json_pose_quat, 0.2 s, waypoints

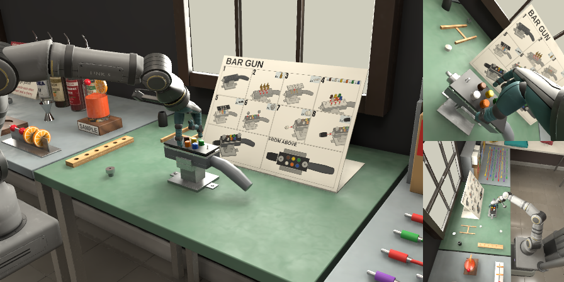R 440 -314 897, 0 -1 -100, 100 1 0, 44, tips 13 0 105, 12 77 105, 5 37 56. Base. Camera -295 -983 1284, 72 59 -37, 62 -78 -5
{"arm": {"position": [0.440, -0.314, 0.897], "rotation": [0.003, 0.703, 0.712, -0.004], "gripper": 0.044, "thumb": [0.013, 0.000, 0.105], "index": [0.012, 0.077, 0.105], "middle": [0.005, 0.037, 0.056]}, "base": [0.000, 0.000, 0.000]}

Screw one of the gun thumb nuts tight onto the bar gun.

{"arm": {"position": [0.429, -0.289, 0.920], "rotation": [0.018, 0.678, 0.735, 0.000], "gripper": 0.045, "index": [0.012, 0.078, 0.105], "middle": [0.005, 0.037, 0.061]}, "base": [0.000, 0.001, 0.000]}
